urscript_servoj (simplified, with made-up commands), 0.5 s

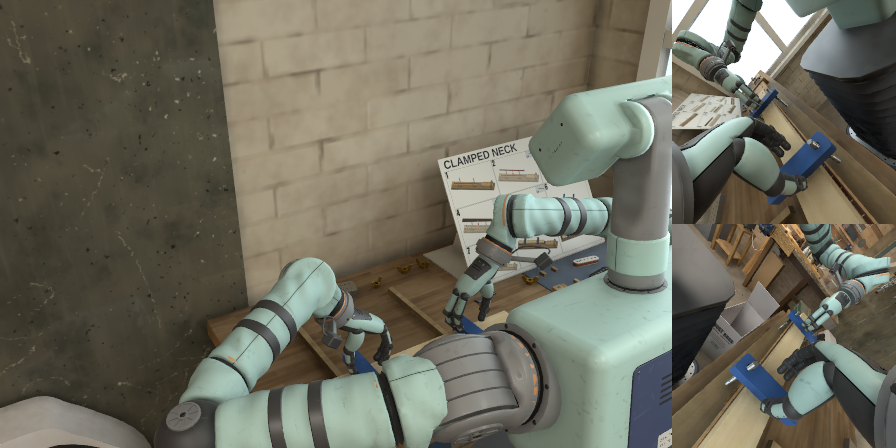R joints 66 50 -52 127 106 -79 18, 354 -28 111, 2 -1 -100, 0 100 -1, 37, tips 13 14 105, 18 63 105, 3 64 105. L joints 42 75 -29 130 127 -80 -11, 351 187 109, 1 1 -100, 1 100 1, 38, tips 12 -13 105, 17 -63 105, 3 -63 105. Torso joints 238. Base. Camera -347 608 775, 79 -42 -45, -49 -87 -4
right: servoj([1.1606, 0.8714, -0.9046, 2.2205, 1.8435, -1.3851, 0.3121])
right: rq_move(137)
right: set_thumb([0.013, 0.014, 0.105])
right: set_index([0.018, 0.063, 0.105])
right: set_middle([0.003, 0.064, 0.105])
left: servoj([0.7291, 1.3154, -0.5106, 2.2693, 2.2129, -1.4020, -0.1993])
left: rq_move(136)
left: set_thumb([0.012, -0.013, 0.105])
left: set_index([0.017, -0.063, 0.105])
left: set_middle([0.003, -0.063, 0.105])
set_torso([0.238])
set_base([0.000, 0.000, 0.0000])

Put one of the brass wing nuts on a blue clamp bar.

right: servoj([1.2245, 0.9066, -0.8944, 2.0271, 1.6669, -1.3780, 0.6601])
right: rq_move(132)
right: set_thumb([0.013, 0.013, 0.105])
right: set_index([0.018, 0.064, 0.105])
right: set_middle([0.003, 0.065, 0.105])
left: servoj([0.8069, 1.3549, -0.4917, 2.2726, 2.3105, -1.4330, -0.1589])
left: rq_move(130)
left: set_thumb([0.013, -0.013, 0.105])
left: set_index([0.017, -0.065, 0.105])
left: set_middle([0.003, -0.065, 0.105])
